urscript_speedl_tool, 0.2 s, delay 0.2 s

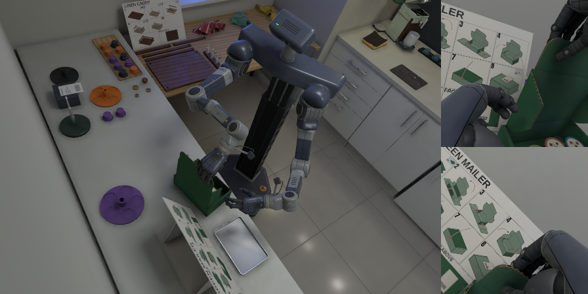R 127 1068 637, -15 97 -19, -62 -24 -75, 4, tips 15 38 124, 20 58 126, 4 56 124, -13 54 122, -28 53 109. L 255 1167 635, -63 51 58, 73 15 66, 73, tips 15 -3 124, 24 -91 125, 6 -91 125, -10 -40 66, -21 -39 59. Base. Camera 1334, 13 79 60, 99 -16 0

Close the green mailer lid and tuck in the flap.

speedl(in_tool([-0.003, 0.002, -0.009, -0.05, -0.01, 0.06]), a=5) # right
rq_move(214) # right
set_thumb([0.000, 0.000, 0.000]) # right
set_index([0.005, 0.000, 0.000]) # right
set_middle([0.000, 0.000, 0.000]) # right
set_ring([0.000, 0.006, 0.000]) # right
set_little([-0.002, 0.006, 0.000]) # right
speedl(in_tool([-0.028, 0.015, -0.011, -0.40, -0.31, 0.48]), a=5) # left
rq_move(59) # left
set_thumb([0.000, 0.000, 0.000]) # left
set_index([0.000, 0.000, 0.000]) # left
set_middle([0.000, 0.000, 0.000]) # left
set_ring([0.000, 0.000, 0.000]) # left
set_little([0.000, 0.000, 0.000]) # left
set_base([0.000, 0.000, 0.00])
